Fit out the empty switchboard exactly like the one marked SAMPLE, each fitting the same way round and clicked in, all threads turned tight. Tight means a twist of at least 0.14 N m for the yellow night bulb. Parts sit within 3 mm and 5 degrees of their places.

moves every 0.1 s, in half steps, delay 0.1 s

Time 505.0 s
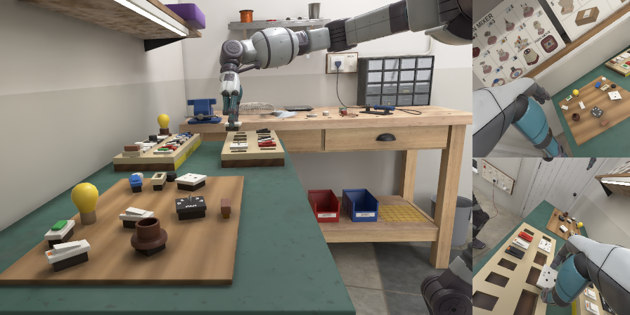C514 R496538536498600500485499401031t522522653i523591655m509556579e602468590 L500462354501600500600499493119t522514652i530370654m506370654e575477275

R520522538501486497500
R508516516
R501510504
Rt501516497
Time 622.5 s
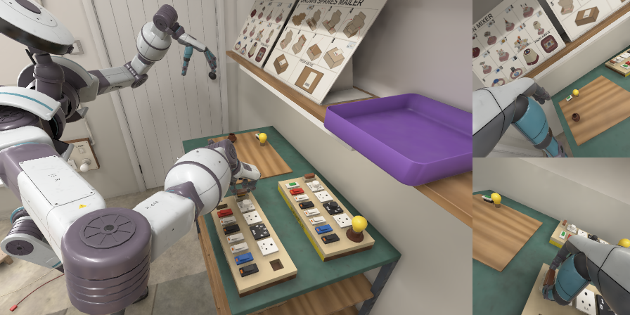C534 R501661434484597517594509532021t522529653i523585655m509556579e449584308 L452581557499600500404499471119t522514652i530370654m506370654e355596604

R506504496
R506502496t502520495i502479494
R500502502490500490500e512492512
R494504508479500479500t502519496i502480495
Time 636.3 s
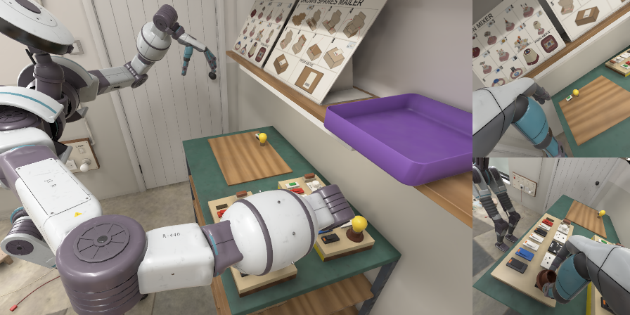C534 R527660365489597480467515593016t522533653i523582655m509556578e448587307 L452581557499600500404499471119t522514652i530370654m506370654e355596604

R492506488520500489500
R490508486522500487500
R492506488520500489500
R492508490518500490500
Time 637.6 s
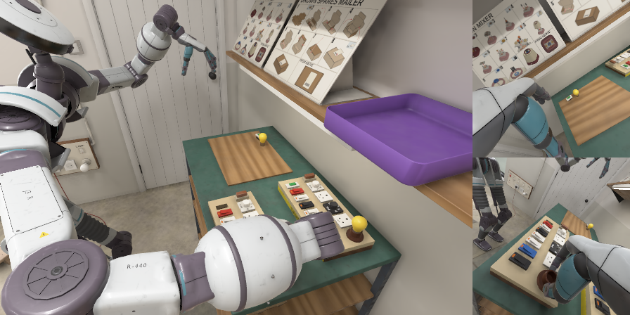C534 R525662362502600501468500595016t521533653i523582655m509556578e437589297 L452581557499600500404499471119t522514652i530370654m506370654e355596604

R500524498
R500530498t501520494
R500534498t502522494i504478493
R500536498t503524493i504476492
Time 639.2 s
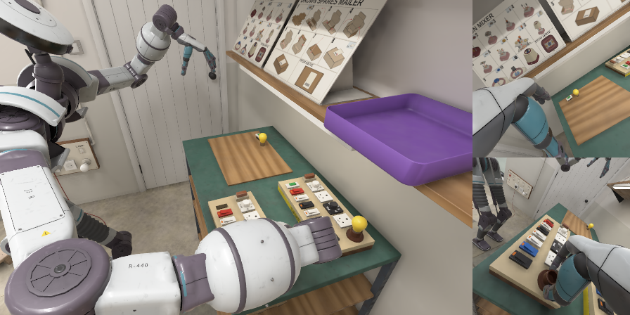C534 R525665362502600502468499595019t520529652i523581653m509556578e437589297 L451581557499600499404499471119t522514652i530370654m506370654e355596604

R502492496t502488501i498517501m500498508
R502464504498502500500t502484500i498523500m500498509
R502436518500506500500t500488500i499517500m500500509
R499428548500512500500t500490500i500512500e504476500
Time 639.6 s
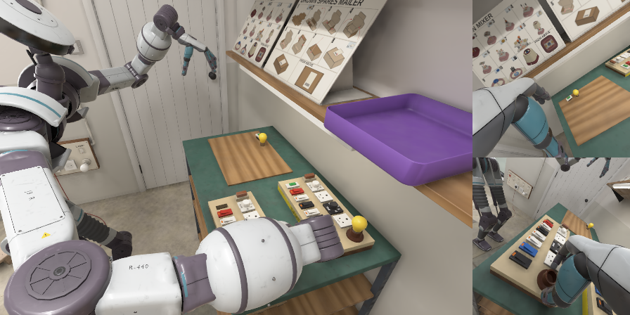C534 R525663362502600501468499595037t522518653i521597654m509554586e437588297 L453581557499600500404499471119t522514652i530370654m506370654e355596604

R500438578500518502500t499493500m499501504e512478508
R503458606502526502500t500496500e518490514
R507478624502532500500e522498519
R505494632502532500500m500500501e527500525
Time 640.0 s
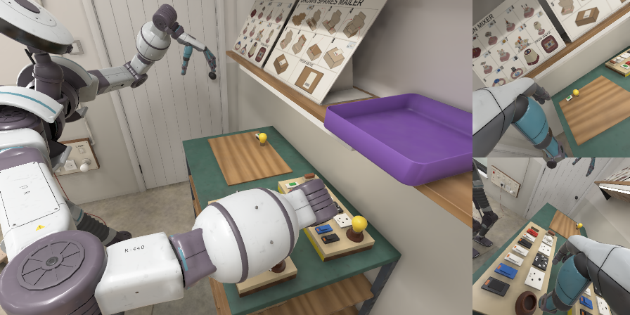C534 R525650374501600501478499598053t521508653i521609654m508555592e439584298 L452580557499600500404499471119t522514652i530370654m506370654e355596604

R503498636504532500500e529502529
R503500636506534498500e533498533
R503502634504534498500
R503502634504534498500
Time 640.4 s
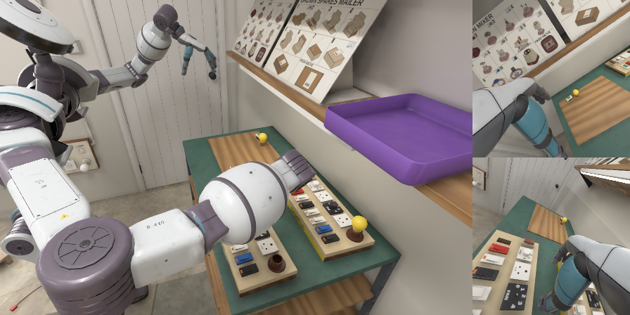C534 R526648406501600502506498600054t521507653i521609654m508555593e446584305 L452580557499600500404499471119t522514652i530370654m506370654e355596604

R503502636504534498500
R503502636504534498500e548490561
R505502636504534498500e552484571
R503500636504534496500e552486577
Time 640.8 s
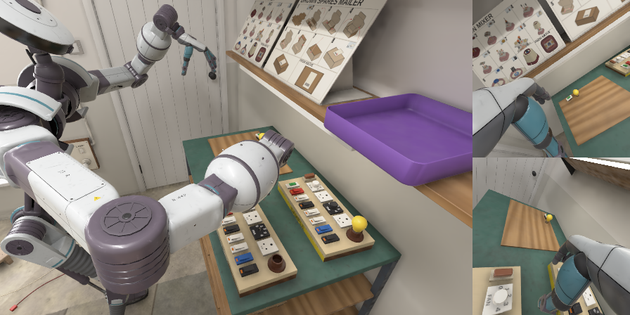C534 R527648431501600504527496596054t521507653i521609654m508555593e456583317 L452580557499600500404499471119t522514652i530370654m506370654e355596604

R503502636504534496500e552492585
R503502636504534496500e552496595
R505502636504534496500e549500605
R505502636502534496500e545506613
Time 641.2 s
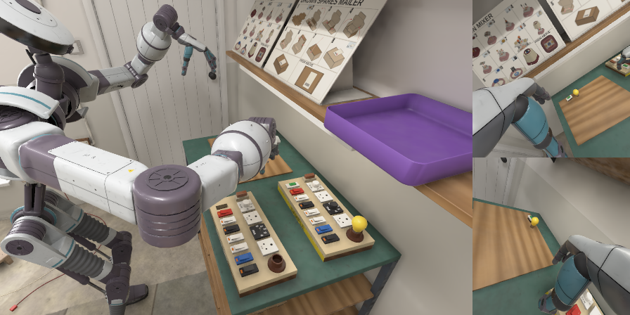C534 R527648464502600506553494585054t521507653i521609654m508555593e468581336 L452580557499600500404499471119t522514652i530370654m506370654e355596604

R505500636502536494500e541510623
R503500638502536494500e535514631
R503502638502534496500e529516639
R503502638502534496500e520514645
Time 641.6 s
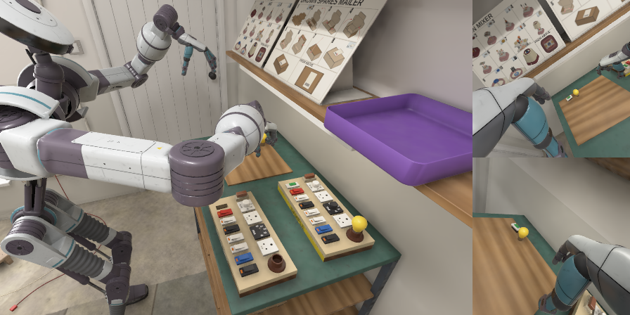C534 R528648490505600506570492571054t521507653i521609654m508555593e476582362 L452581557499600500404499471119t522514652i530370654m506370654e355596604

R503502636502534494500e510512650
R503500636502534494500e500510656
R503502634500534494500e490510662
R501508624500532494500e480512656
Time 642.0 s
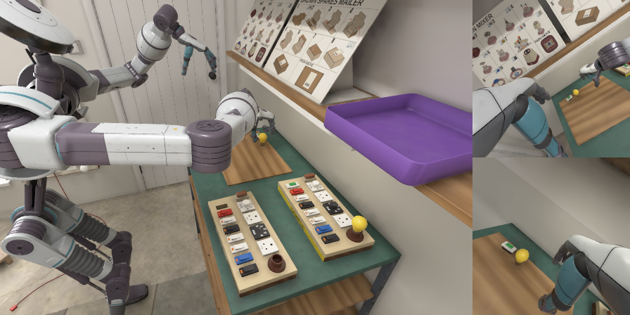C534 R529648523508599507587490548054t521507653i521609654m508555593e479584393 L452580557499600500404499471119t522514652i530370654m506370654e355595604

R501510610500528494500e471512635
R502518576500520496500e473514599
R501528542500512496500e480518562
R504526514e491516528
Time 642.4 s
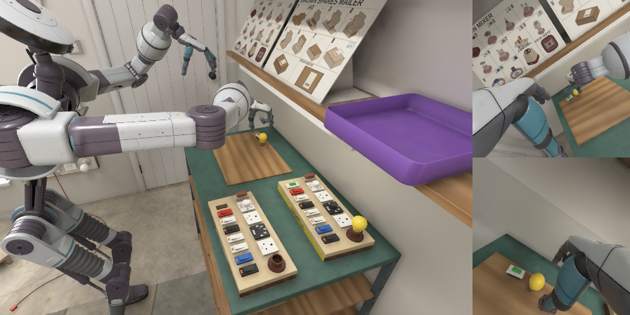C534 R529650546510599505595489531054t521507653i521609654m508555593e474587422 L452581558499600500404499471119t522514652i530370654m506370654e355596604

R502516504e496508508
R502512498
hold
R500504500
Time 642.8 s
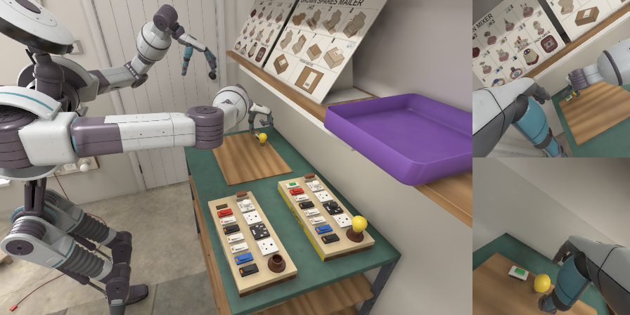C534 R530654548512599505595488528054t521507653i521609654m508555593e472589425 L452580557499600500404499471119t522514652i530370654m506370654e355596604

hold
hold
hold
hold
R502520502t500503500i500498500
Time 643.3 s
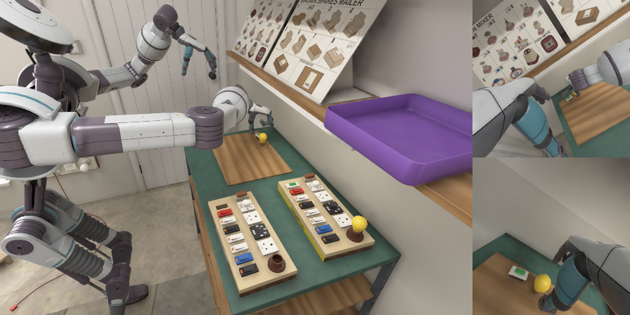C534 R530654548512599505595487528054t521507653i521609654m508555593e472589425 L452581557499600500404499471119t522514652i530370654m506370654e355596604

R504538504498502500500t500506500i500494500
R504544504t500509500i500491500
R502534504t500511500i500489500
R500522502t500511500i500489500
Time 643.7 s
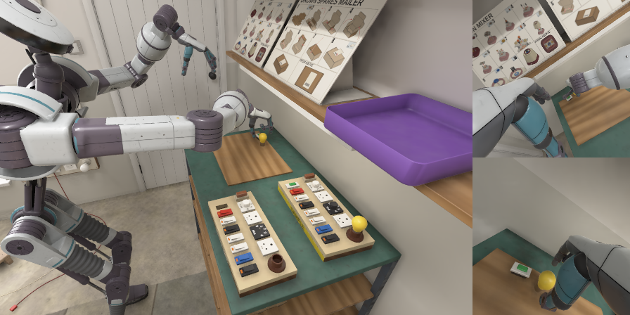C534 R531661548512599504595488528044t522514653i521602654m508555593e471593427 L452581557499600500404499471119t522514652i530370654m506370654e355596604

R500512500t500510500i501489500
Rt500509500i501489500
Rt500509500i501489500
Rt500509500i500496500
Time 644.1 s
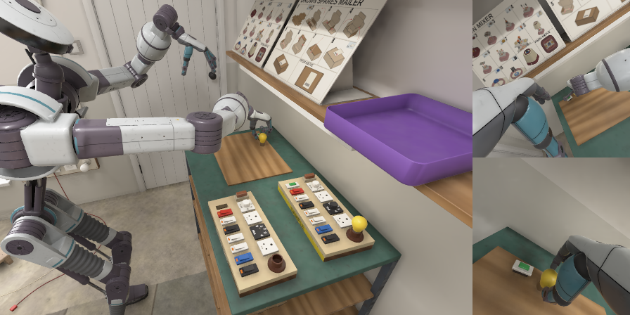C534 R531663548512599504595488528025t521526653i522588655m508555593e471595428 L452580557499600500404499471119t522514652i530370654m506370654e355596604

Rt500500499
Rt501506498i501491498m500500497
R500500498t501512497i502483496m500499496
R500488496t501515497i502484496
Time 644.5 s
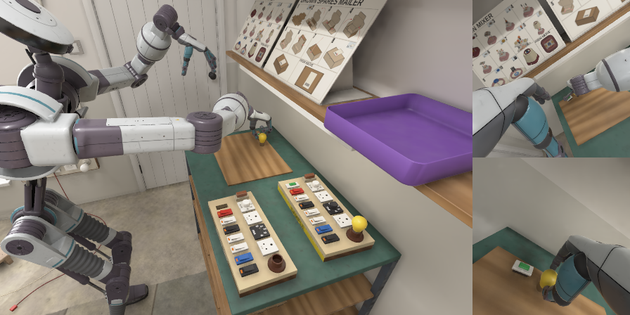C534 R531663548512599504595488528023t521527653i522586655m508555591e471595428 L452581557499600500404499471119t522514652i530370654m506370654e355596604

R500474490t502517497i503483496m500500496e508480488
R499452470500502500500m500500496e517466464
R495434442500504498500m500500496e526460439
R496422408500508498500m500500496e528456403
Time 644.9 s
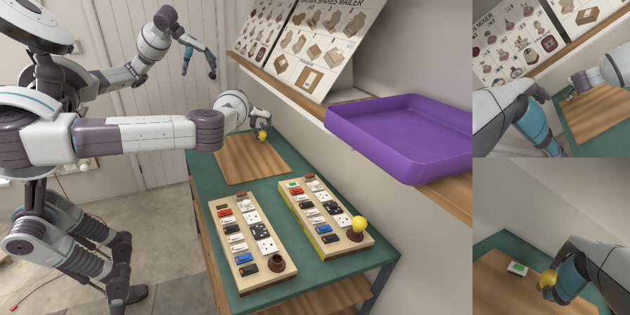C534 R530658546512599504595487527022t522528653i523585654m508554587e473591424 L452581557499600499404499471119t522514652i530370654m506370654e355596604

R495424384500510498500e527456383
R495436370500510498500m500500496e523462377
R493454366500510498500e515470374
R493474366500512498500m500501497e507482376
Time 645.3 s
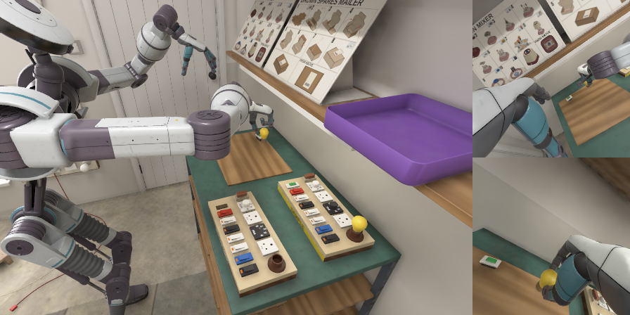C534 R529642519516599504597484520022t522528653i523585654m508554582e479582401 L452581557499600499404499471119t522514652i530370654m506370654e355596604

R495488366498512498500e499490380
R493502364498512500500e493496384
R493500364498512498500e485496382
R493500364498510498500e479496383
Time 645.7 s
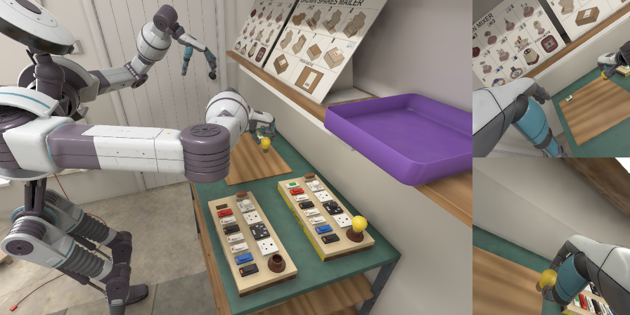C534 R528639490519598503598481511022t522528653i523585654m508555580e479580374 L452581557499600499404499471119t522514652i530370654m506370654e355596604

R493502366498510498500e473496383
R493504366498512498500e467498385
R493502366498512498500e461498387
R493500364500512498500e453498387
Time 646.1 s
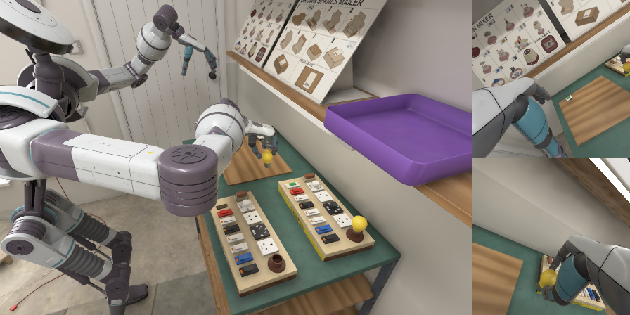C534 R526639465521598502598479505022t522528653i523585654m508555580e473579349 L452581557499600499404499471119t522514652i530370654m506370654e354596604

R493502364500510498500e447498389
R493500364498510496500e441496392
R493502366498512496500e435500394
R493500368498512498500e430498402
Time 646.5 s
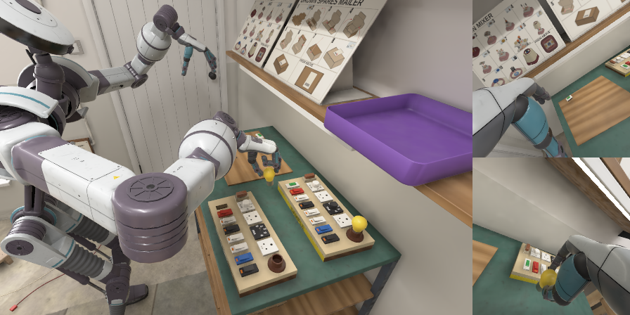C534 R525639436524597500597476497022t522528653i523585654m508555580e462579325 L452581557499600499404499471119t522514652i530370654m506370654e355596604

R493502366498512498500e422500402
R493500366498510498500e416498406
R493500366498510496500e412498412
R493500368498512496500e412498422
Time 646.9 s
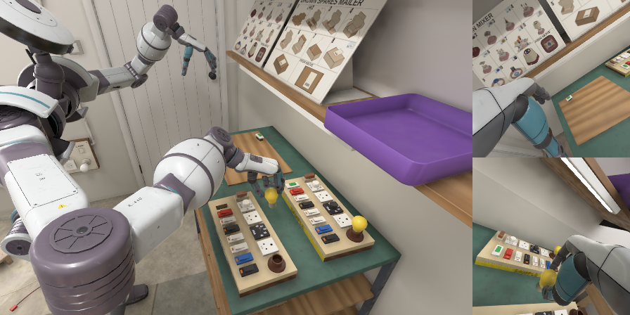C534 R524639404527596497596473489022t522528653i523585654m508555580e445579303 L452581557499600499404499471119t522514652i530370654m506370654e354596604

R491502368500512498500e406500426
R493506370500510496500e402500429
R493514378498510496500e409504442
R495520400498508498500e429502458
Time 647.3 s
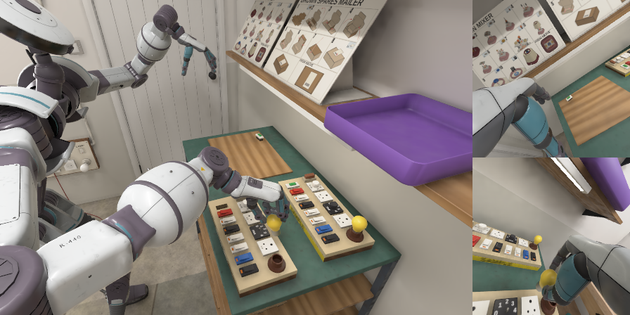C534 R522640379529596495594470482022t522528653i523585654m508555580e425579287 L452581557499600499404499471119t522514652i530370654m506370654e355596604

R496524426498506498500
R499522460
R502514484
R500510496500502500500
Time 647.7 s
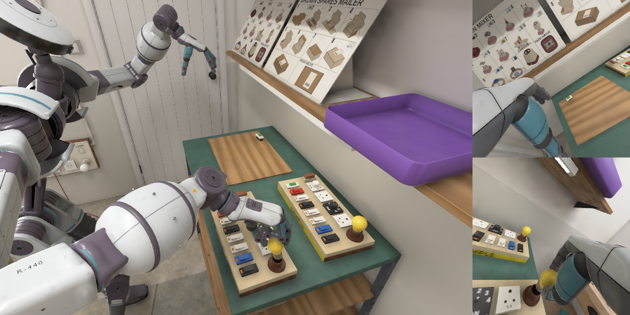C534 R521645362530595493592469478022t522528653i523585654m508555580e413579280 L452580557499600500404499471119t522514652i530370654m506370654e355596604

hold
R500500500
hold
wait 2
R502502502t503517496m500501499
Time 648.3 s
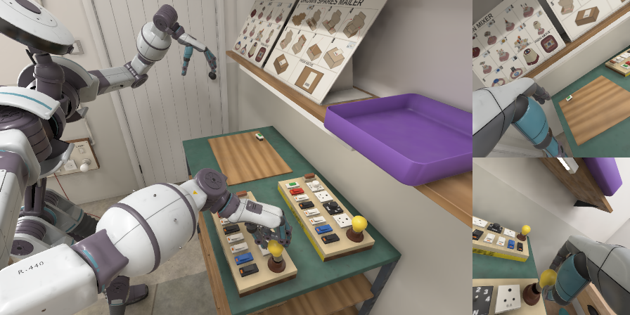C534 R521646361530595492592469478022t522528653i523585654m508555580e413579280 L452581557499600500404499471119t522514652i530370654m506370654e355596604

R504504506502498502500
R504508506502498504500
R502508504
R500510502
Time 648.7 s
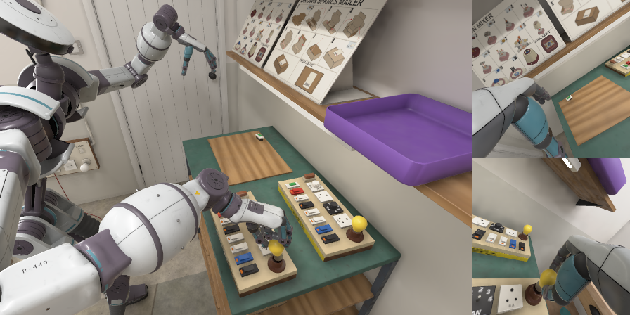C534 R522647362529595493593470478022t523528653i523586654m508556579e414580281 L452581557499600500404499471119t522514652i530370654m506370654e355596604

R498508500
R496506500
R496504500
R496504502502500502500
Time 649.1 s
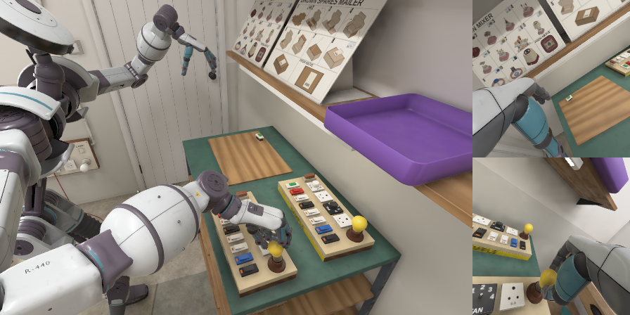C534 R521648363529596493593470478022t523528653i523586654m508556579e414580281 L452581557499600500404499471119t522514652i530370654m506370654e355596604

R502504500504500508500
R510504498504500514500
R512504498504498518500
R512502498504498518500
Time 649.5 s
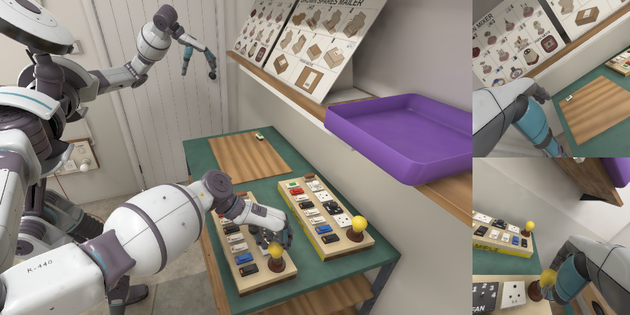C534 R522649363524597495594476478022t523528653i523586654m508556579e415580281 L452581557499600500404499471119t522514652i530370654m506370654e355596604

R512502498504500516500
R510504498504500512500
R506508498502500508500t501515497i502482496
R498500500500500498500
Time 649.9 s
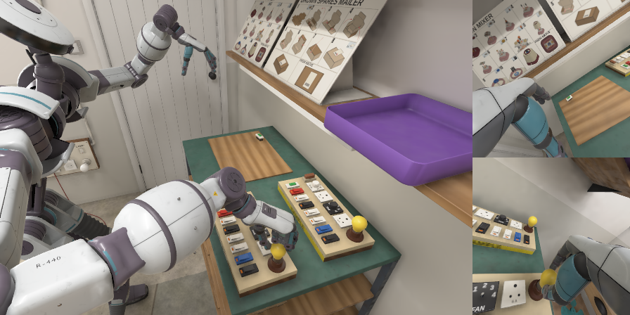C534 R524650362512599498597488478022t523529653i523586655m508556579e417579282 L452581557499600500404499471119t522514652i530370654m506370654e355596604

hold
R498500500
hold
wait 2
R500500502500500502500t500502499i500498499m500500501
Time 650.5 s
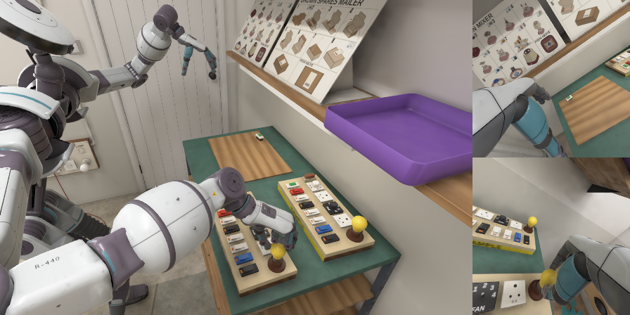C534 R524650362513599498597487478022t522529653i523586655m508556579e417579282 L452581557499600500404499471119t522514652i530370654m506370654e355596604

Rt500496500i500504500m500500503
Rt498495500i503504500m500500504
Rt490498500i510501500
Rt482504500i518496500m500500503
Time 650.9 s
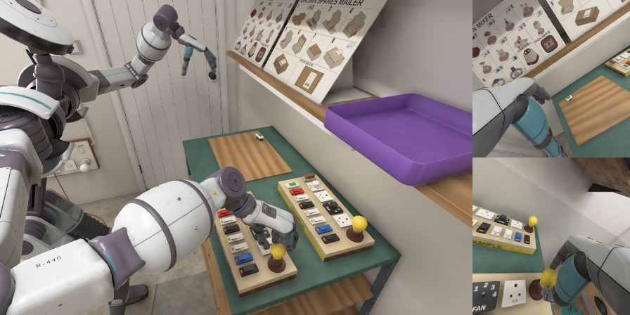C534 R524650362512599498597488478027t521526653i524590655m508556582e417579282 L452581557499600500404499471119t522514652i530370654m506370654e355596604

R500500498t478510500i520490500
Rt485511500i514489500m500500502
Rt495511500i505490500
Rt504510500i497491499m500500501
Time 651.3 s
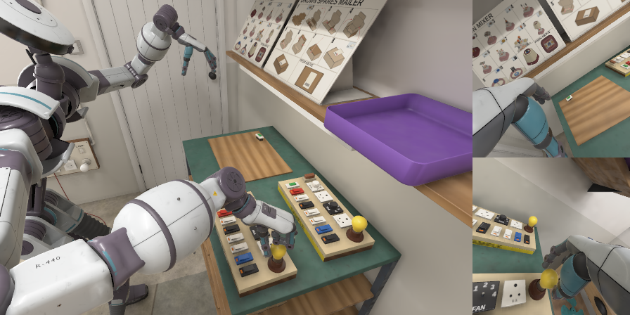C534 R524650362512599498597488478013t498535653i546580655m508556585e417579282 L452581557499600500404499471119t522514652i530370654m506370654e355596604

Rt507509500i494492499m500500501
Rt507505500i495495499
Rt508504500i495496499m500500501
Rt509502500i494497498
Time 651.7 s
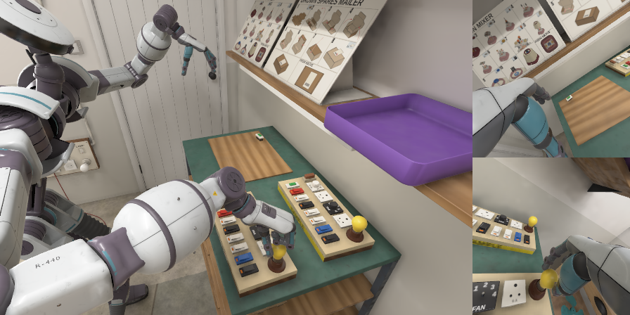C534 R524650362512599498597488478008t500538653i544577655m508556586e417579282 L452581557499600500404499471119t522514652i530370654m506370654e355596604

Rt511502500i492498498
Rt513502499i490499498m500500501
Rt514502499i489498498
Rt514504498i489496498
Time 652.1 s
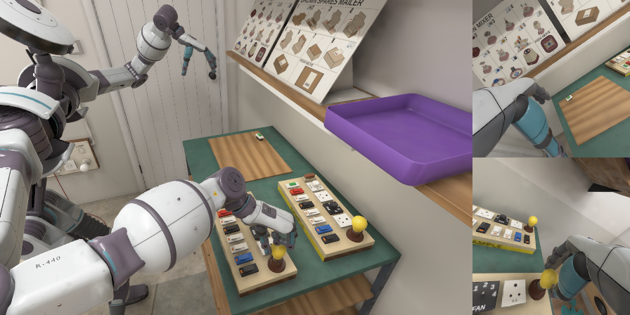C534 R524650362512599498597488478017t508533653i536584655m508556586e417579282 L452581557499600500404499471119t522514652i530370654m506370654e355596604

Rt513505498i491494498
Rt511507499i493493499
Rt506499500i496500500
Rt502497500i498503500
